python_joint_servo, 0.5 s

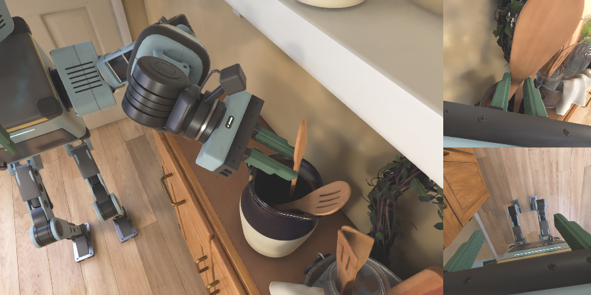R joints 158 3 -69 79 -56 115 -89, 387 33 185, -7 0 -100, 0 -100 0, 110. L joints -11 138 70 73 -126 85 -126, 688 476 255, 62 66 -42, 63 -74 -23, 20. Torso joints 251. Camera 862 281 590, -56 28 -78, 46 89 -1
right.servo_j([2.752, 0.045, -1.205, 1.374, -0.977, 2.008, -1.560])
right.gripper.move(0.110)
left.servo_j([-0.200, 2.400, 1.214, 1.277, -2.194, 1.490, -2.204])
left.gripper.move(0.020)
torso.move(0.251)

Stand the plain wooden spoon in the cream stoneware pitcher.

left.servo_j([-0.300, 2.360, 1.272, 1.169, -2.005, 1.488, -2.254])
left.gripper.move(0.000)
